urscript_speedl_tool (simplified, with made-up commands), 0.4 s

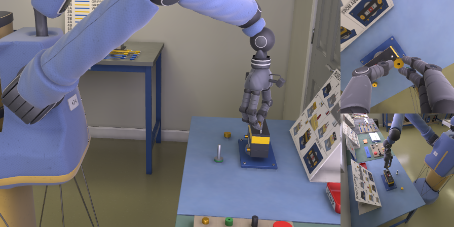R 287 519 1370, 1 100 0, -70 0 -71, 14, tips 0 -19 175, 15 21 178, -15 14 176. Base. Camera 680, 0 34 94, 100 -1 0

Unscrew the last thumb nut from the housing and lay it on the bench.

speedl(in_tool([-0.072, 0.151, 0.135, -0.03, 0.04, 0.00]), a=5)
rq_move(255)
set_thumb([0.000, 0.000, 0.000])
set_index([0.000, 0.000, 0.000])
set_middle([0.000, 0.000, 0.000])
set_base([0.000, 0.000, 0.000])
